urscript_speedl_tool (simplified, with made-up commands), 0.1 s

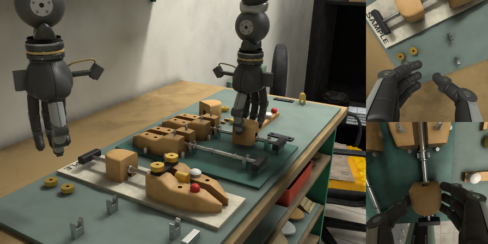R 156 346 943, 0 100 0, 53 0 85, 52, tips 0 -37 145, 23 32 147, 0 33 146, -23 28 146. L -221 281 664, 0 100 0, 49 0 -87, 20, tips 0 19 145, 23 -18 147, 0 -18 147, -23 -18 147. Base. Camera 1320, 0 34 94, 100 -1 0

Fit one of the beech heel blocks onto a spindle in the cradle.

right: speedl(in_tool([0.004, -0.002, 0.033, 0.00, 0.00, 0.00]), a=5)
right: rq_move(181)
right: set_thumb([0.000, 0.000, 0.000])
right: set_index([0.000, 0.000, 0.000])
right: set_middle([0.000, 0.000, 0.000])
right: set_ring([0.000, 0.000, 0.000])
left: speedl(in_tool([0.000, 0.000, 0.000, 0.00, 0.00, 0.00]), a=5)
left: rq_move(216)
left: set_thumb([0.000, 0.000, 0.000])
left: set_index([0.000, 0.000, 0.000])
left: set_middle([0.000, 0.000, 0.000])
left: set_ring([0.000, 0.000, 0.000])
set_base([0.000, 0.000, 0.00])
